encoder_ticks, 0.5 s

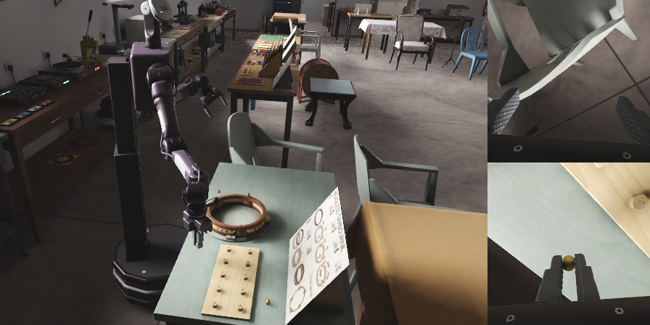R joints 8 32 73 59 26 -92 49, 166 -754 69, 0 -1 -100, 49 -87 1, 13. L joints -21 -7 16 137 -2 -87 -79, 399 318 195, 46 14 -88, -78 -41 -47, 110. Torso joints 827. Base. Camera 62 -1893 973, 20 87 -45, 98 -21 3
2141,2411,2882,2723,2343,1004,2603,13,1813,1974,2228,3608,2027,1059,1147,110,827,0,0,2048

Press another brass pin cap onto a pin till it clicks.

2048,2254,2778,3047,2382,842,2696,0,1814,1975,2227,3609,2027,1056,1149,110,826,0,0,2048
